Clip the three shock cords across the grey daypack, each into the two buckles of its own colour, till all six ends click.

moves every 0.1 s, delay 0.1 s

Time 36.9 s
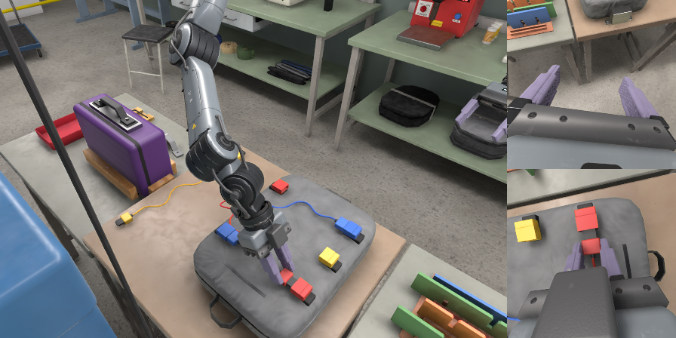C542 R518659345538586466434500425029e468579437 L649634439437566458454513588094e703512464

R508500492
R509499491499500499500
R507499493
R509498491498500499500
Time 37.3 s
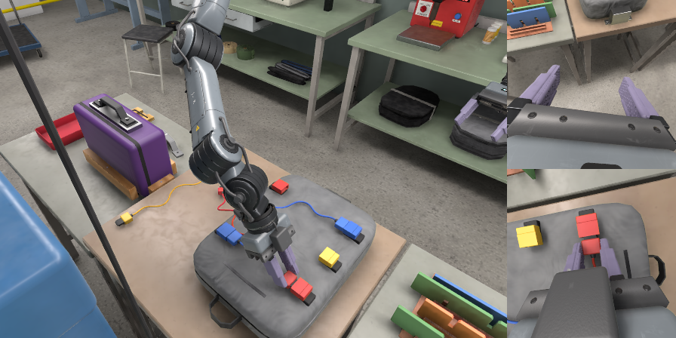C542 R520659343539586466434500425029e470578435 L649634439437566458454513588094e703512464

R511498489498500498500
R512497489
R510497491497501498500
hold
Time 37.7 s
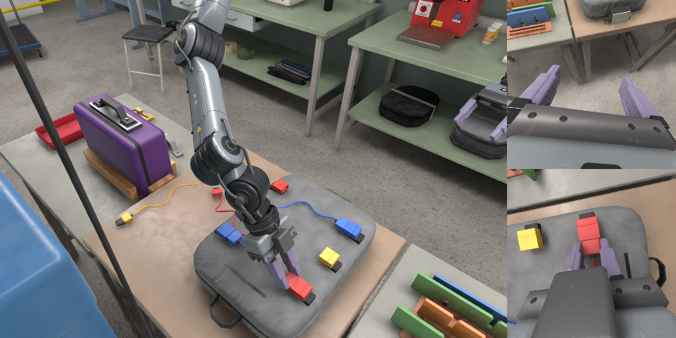C542 R521659342539586467434501425029e472578433 L649634440437566458454513588094e703512464

R510497491497500498500
hold
hold
R506498494498500499500
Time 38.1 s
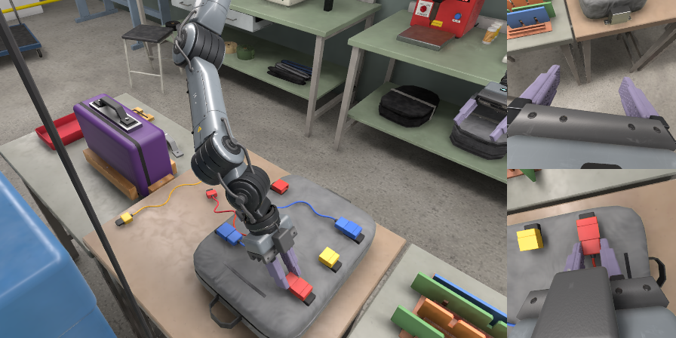C542 R521659342538586466434500425029e472578434 L649634440437566458454513588094e703512464

R502499498499500499500
R500500500
R498500502500500500500
hold
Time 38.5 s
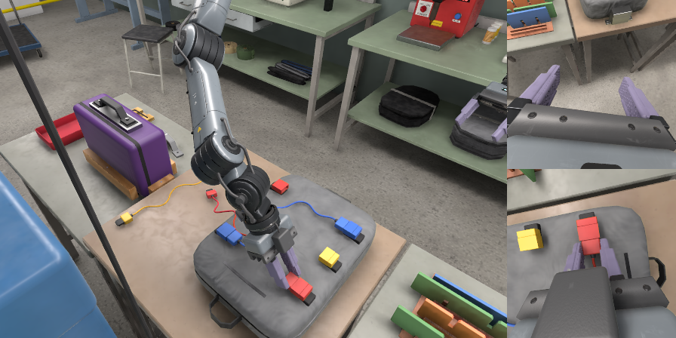C542 R521659342538586466434500425029e471579435 L649634439437566458454513588094e703512464

hold
hold
R499500501500500500515
R500500500
hold
